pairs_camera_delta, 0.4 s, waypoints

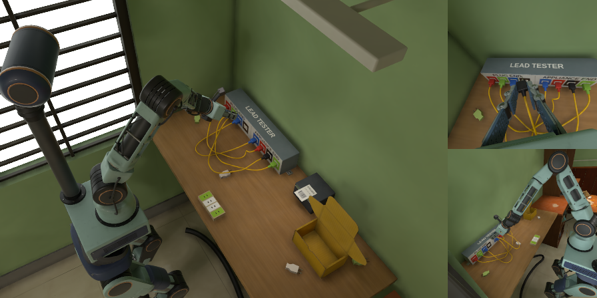R 26 -146 1682, 51 9 86, 74 47 -48, 26. Base. Camera 1378, 1 -64 -76

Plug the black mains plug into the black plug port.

position x=+7 y=+48 z=+93 rotation rx=+6.6 ry=+12.2 rz=+12.3 grip=-26 | base forward=+0 left=+0 turn_left=+0.0
